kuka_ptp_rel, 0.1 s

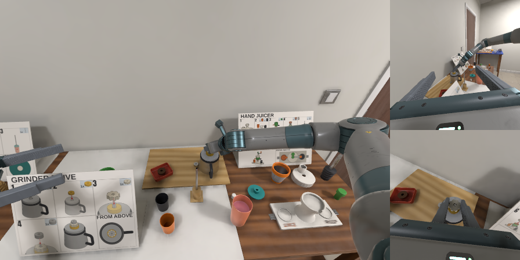R joints 76 58 -98 113 -149 54 74, 700 -321 153, 70 5 -71, 7 -100 0, 36. L joints 26 23 17 117 -77 90 -29, 539 198 402, 24 -97 -9, -97 -25 7, 128. Torso joints 867. Base. Camera 136 -31 727, 75 -28 -59, -35 -94 0

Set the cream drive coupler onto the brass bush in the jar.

R: PTP_REL {A1 0.71, A2 0.35, A3 0.33, A4 0.65, A5 0.57, A6 0.54, A7 -0.44}
R: GRIP(26.3)
